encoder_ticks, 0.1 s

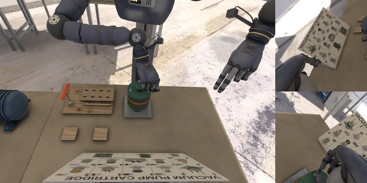R joints 64 12 -90 109 34 -71 57, 409 121 1003, 0 0 -100, 72 70 0, 3, tips 18 33 107, 19 58 108, 7 44 67, -10 41 60, -22 40 55. L joints 68 97 -68 125 90 -51 4, 422 370 1150, 0 0 -100, -91 42 0, 96, tips 15 12 123, 23 -105 125, 7 -106 126, -10 -40 66, -21 -39 60. Torso joints 837. Base. Camera 864 145 1490, -65 -11 -75, -23 97 6
2772,2182,1019,3288,2429,1241,2695,3,18,33,107,19,58,108,7,44,67,-10,41,60,-22,40,55,2820,3157,1273,3470,3068,1463,2092,96,15,12,123,23,-105,125,7,-106,126,-10,-40,66,-21,-39,60,837,0,0,2048

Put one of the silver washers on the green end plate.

2771,2184,1018,3289,2428,1243,2694,0,17,35,105,19,55,106,7,44,66,-10,41,60,-21,40,55,2820,3156,1273,3470,3068,1462,2093,96,15,12,123,23,-106,124,7,-106,126,-10,-40,66,-21,-39,59,837,0,0,2048
